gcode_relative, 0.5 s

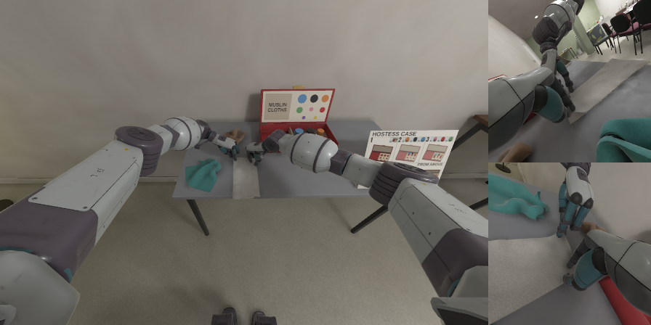R 774 -54 22, 1 -1 -100, 72 69 0, 5, tips 22 40 153, 24 76 155, 8 55 93. L 789 54 39, -7 -37 -93, 19 91 -38, 0, tips 13 -53 152, 27 -58 153, 9 -56 79. Base. Head 0 48. Camera 127 0 732, 67 0 -74, 0 -100 0

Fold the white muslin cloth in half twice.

T1 G91 G1 X-2.2 Y-5.1 Z0.4 A0.2 B0.2 C-1.4 S4.9
T2 G91 G1 X0.5 Y-4.7 Z-1.0 A-0.3 B0.3 C-1.1 S0.0
